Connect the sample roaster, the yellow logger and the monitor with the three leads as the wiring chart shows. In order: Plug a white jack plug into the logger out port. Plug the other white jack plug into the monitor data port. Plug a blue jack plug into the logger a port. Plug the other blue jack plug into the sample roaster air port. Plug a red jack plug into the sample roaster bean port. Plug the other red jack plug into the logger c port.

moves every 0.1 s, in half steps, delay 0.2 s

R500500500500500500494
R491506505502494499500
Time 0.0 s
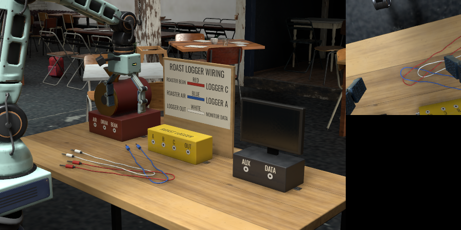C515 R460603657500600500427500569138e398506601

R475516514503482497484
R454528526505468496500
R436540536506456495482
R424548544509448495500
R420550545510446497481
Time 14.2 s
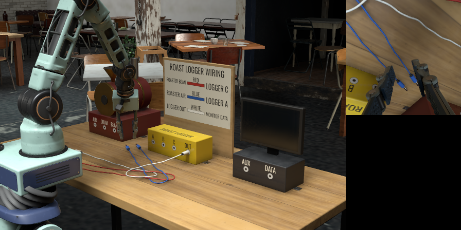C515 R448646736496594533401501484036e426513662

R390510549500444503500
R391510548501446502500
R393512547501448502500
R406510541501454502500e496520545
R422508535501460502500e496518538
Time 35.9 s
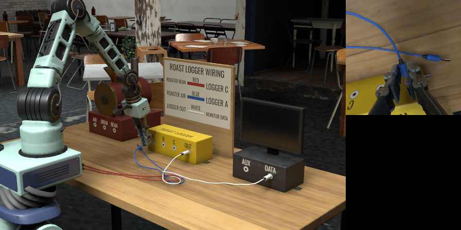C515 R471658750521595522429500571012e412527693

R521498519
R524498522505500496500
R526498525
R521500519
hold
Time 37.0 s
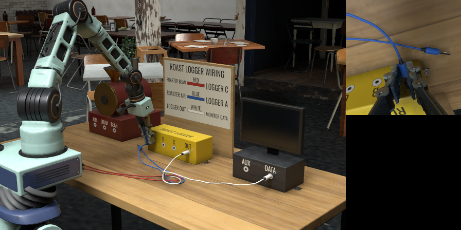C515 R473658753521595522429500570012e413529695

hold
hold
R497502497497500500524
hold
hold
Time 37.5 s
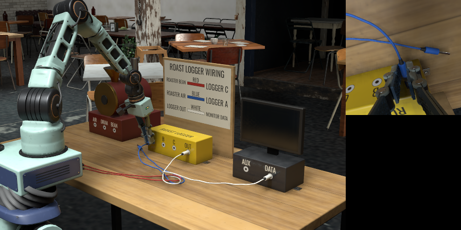C515 R473658752522595522429500570015e413528695

hold
R499496498
R491484492
R483466486
R471450478500490500500
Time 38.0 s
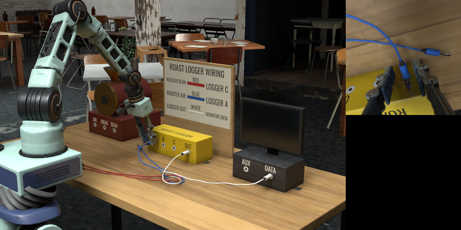C515 R472657751522595522429500570036e411528694

R461448476500476500500
R464470486500462500500
R469494500500452500500
R475508511501448502500
R480508517503446500500
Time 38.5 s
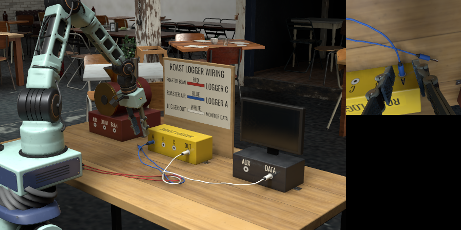C515 R464647747517595526416501554036e412519682

R488508523503444500500
R496506532501446502500
R505506540501446502500
R512506545503448500500
R515508542503454500500e547532518
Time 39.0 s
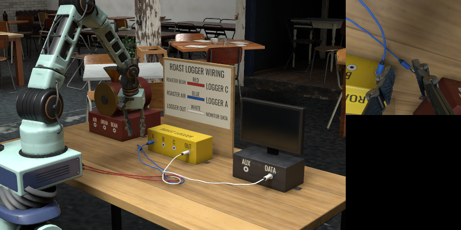C515 R461649754502595533400500506036e426521680

R513506536503462500500
R509504526501472502500
R508502519503482500500
R505502509
R502500506502498499500
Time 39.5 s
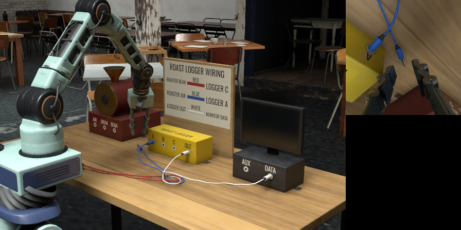C515 R464650763490594532404500471036e435528683

hold
hold
R497500500494500500497
R493498501486500496494
R485500505479502494500
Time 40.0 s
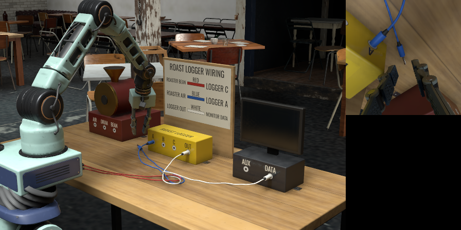C515 R464651764490594531405500468033e435529684

R484502506474502491500
R494510508470502489497
R501518510467502489496
R502524509470500489500
R502528509477500491500
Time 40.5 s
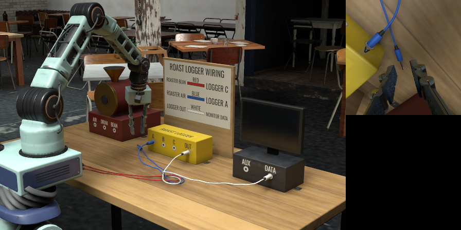C515 R461652765497599511405500470026e425535697

R503534503486500496500
R503540500493500498500
R502540499
R501538502
R500532500
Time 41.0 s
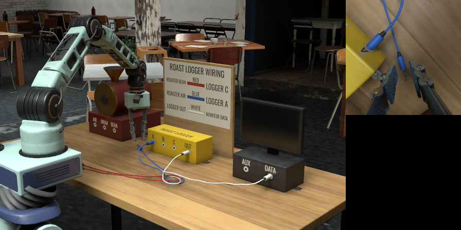C515 R462661766502600495405500470026e424545706

R502526499
R500514500
hold
hold
R500500500
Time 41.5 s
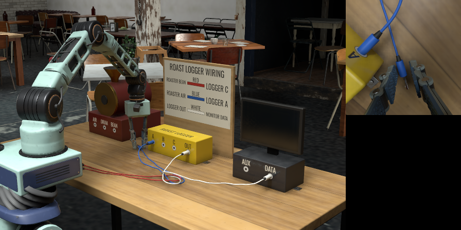C515 R462667766502600495405500470026e424548707

hold
R493500495504500502500
R488498492508500503497
R484498490511500504500
R482500491514500504497
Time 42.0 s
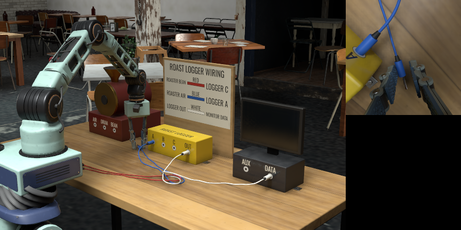C515 R461667765501600499405500470023e425545706

R487500490519500507500
R492500488523500509500
R495500488526500509500
R495500488528500508500
R497498490525500508500
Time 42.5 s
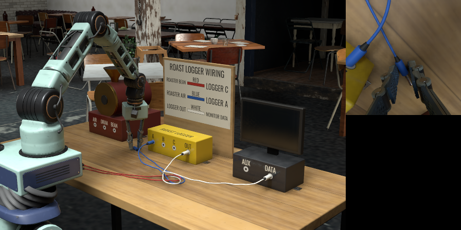C515 R458667763495598517405500470022e431537696

R499498493519500507500
R499500496512500505500
R500500497508500503500
hold
R499500498
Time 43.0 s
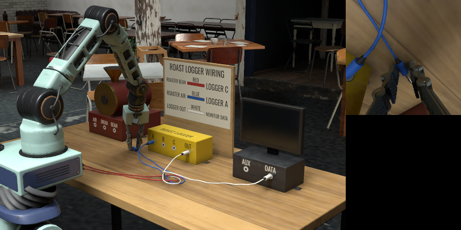C515 R457667761490594532405500470022e440534686

hold
hold
hold
hold
R502500496
R502500490500500500478
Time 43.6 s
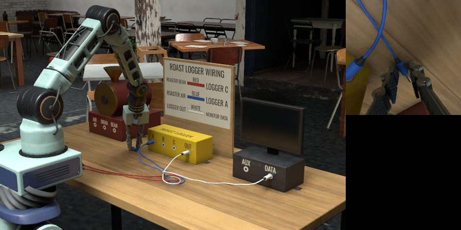C515 R457667761490594533405500470022e441534686

R503500492
hold
hold
hold
hold
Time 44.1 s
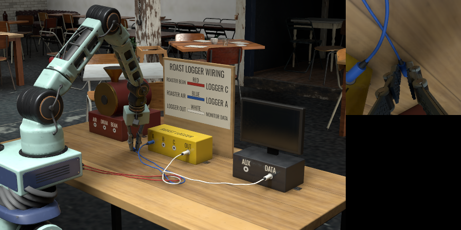C515 R458667760490594533405500470013e441534685

hold
hold
R500500500500500500513
hold
hold
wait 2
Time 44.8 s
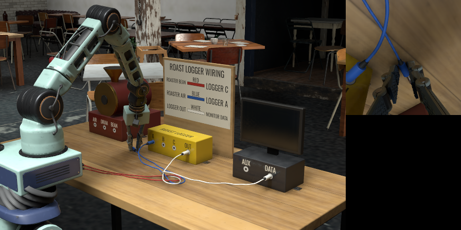C515 R458667760490594533405500470026e441534685

hold
R500500500500492500500
R499500498500480500500e510506499
R500500497500480500500
R502500499500490500500
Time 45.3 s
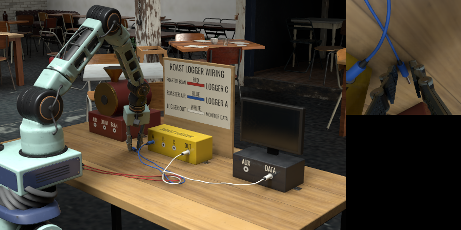C515 R458667760488594532407500463026e442534685

hold
hold
hold
R501500502500500500496
R504500502500500500474
hold
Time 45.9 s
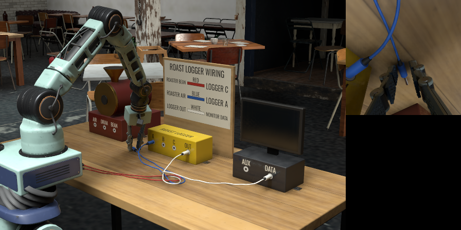C515 R458667760486594531409500459023e443535685

hold
R500502500
hold
hold
R500482500
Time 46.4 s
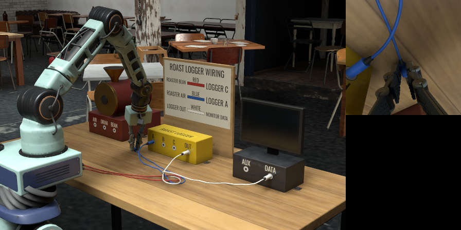C515 R458667760486594531409500459012e443535685

R497460503
R481438508500508500500
R459432517500516500500
R427448528500528500500
R403466538498538501500
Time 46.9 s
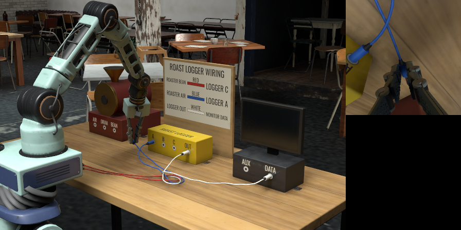C515 R454655761488594532406500465012e436528682

R392476542500542500500
R391478545500542500500
R392484550500544500500
R395490555500544500500
R397500561500546500500
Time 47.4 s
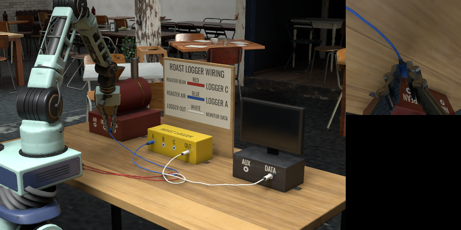C515 R424648774502594534400500506012e408522688

R400506567502546499500e365542542
R405516573502548499500
R410522579502548499500
R420526579500544500500
R428528572503540500500
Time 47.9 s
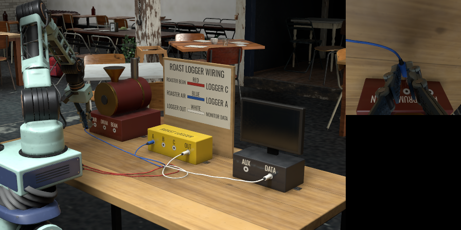C515 R399652792516594529412500547012e374535699

R440524562503534500500
R451518550503528500500
R466512537503520500500
R478510524501514502500
R489504512501506502500
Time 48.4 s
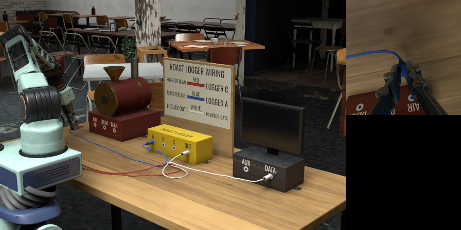C515 R385657806524594525427500569012e361555708

R495502504
hold
hold
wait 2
R518500506
R536500511
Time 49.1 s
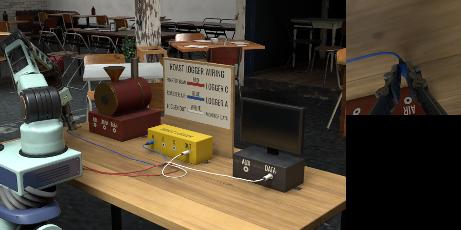C515 R384657807524594525428500570012e360557709

R547502518
R549502524
R540502526
R532500525
R523498520502500499500
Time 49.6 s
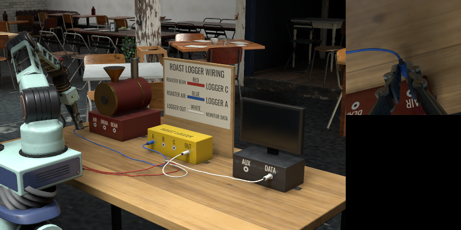C515 R394658811524594524428500570012e368561713

R517500517
R513500515
R513500512
R509500508
hold
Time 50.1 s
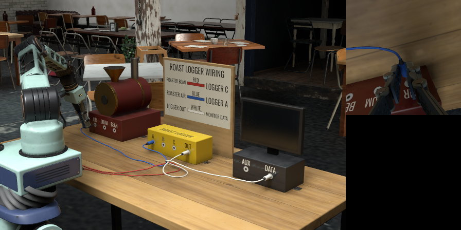C515 R399658816524594525428500570012e372565716

hold
R505500506
R512498511
R516498513
R519498516
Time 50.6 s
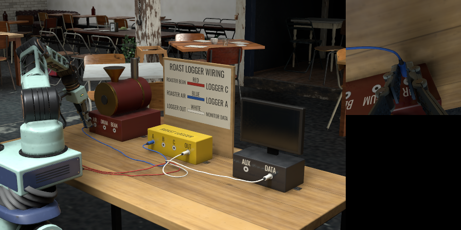C515 R401658818524594524428500570012e374566717

R517500514
R521500519
R525498520505500496500
R525498520
hold
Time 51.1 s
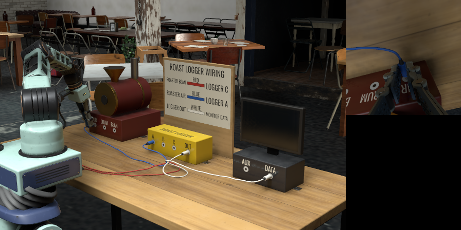C515 R403657820523594524428500570012e377569719

R515498511
hold
hold
R511498507
R504500502503500497500
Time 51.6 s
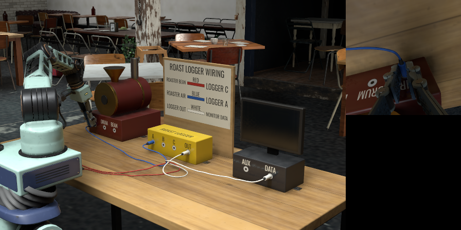C515 R404657821523594524428500570012e378570720

R502500499
R497500497
R497500497499500498500
hold
hold
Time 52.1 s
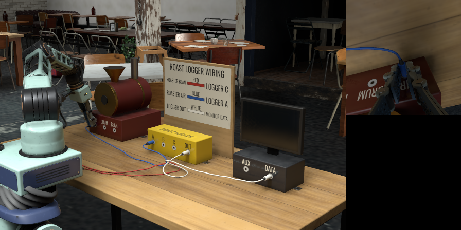C515 R403658821524594525428499570012e377568719

R497500497498500501523
hold
hold
R500500500
hold
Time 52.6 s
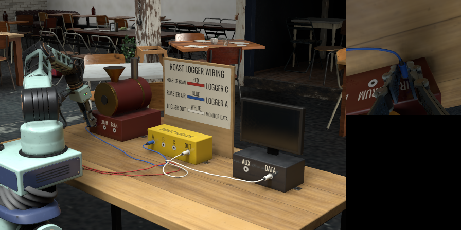C515 R403657820523594524428500570033e377569719

hold
R499498498
R492484491
R484466482500498500500
R476448463500492500500e465434465
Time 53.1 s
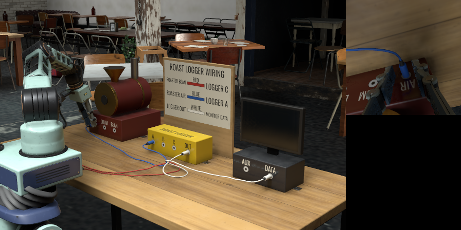C515 R403657819523594524428500570035e376567718

R478446443500482500500
R489462425500466500500
R503484411499452498500
R506498405497446500500
R505500404497446500500
